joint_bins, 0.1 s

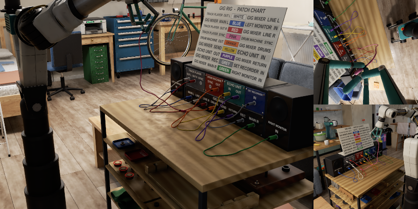R joints 127 47 -93 134 107 -85 -41, 456 -96 377, 31 8 -95, -59 79 -13, 28, tips 0 -10 175, -38 -22 123, -6 5 172. Torso joints 416. Base. Camera -212 -1421 569, 45 84 -31, 88 -48 -2

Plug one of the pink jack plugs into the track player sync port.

129 128 129 128 129 128 128 19 128 128 128 128 128 128 128 128 128 128 128 128 128
